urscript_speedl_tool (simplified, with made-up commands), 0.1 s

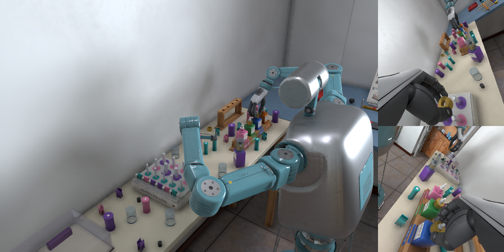R 333 863 1583, 1 100 1, -83 1 -56, 19, tips 15 31 123, 24 64 125, 6 65 124. L 3 791 1127, 0 100 0, 0 0 -100, 19, tips 15 -28 124, 24 -62 125, 6 -62 125. Base. Camera 1784, -1 50 86, 100 2 0

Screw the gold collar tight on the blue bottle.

right: speedl(in_tool([0.000, 0.000, 0.000, 0.00, 0.01, 1.71]), a=5)
right: rq_move(243)
right: set_thumb([0.000, 0.000, 0.000])
right: set_index([0.000, 0.000, 0.000])
right: set_middle([0.000, 0.000, 0.000])
left: speedl(in_tool([0.000, 0.000, 0.000, 0.00, 0.00, 0.00]), a=5)
left: rq_move(243)
left: set_thumb([0.000, 0.000, 0.000])
left: set_index([0.000, 0.000, 0.000])
left: set_middle([0.000, 0.000, 0.000])
set_base([0.000, 0.000, 0.00])
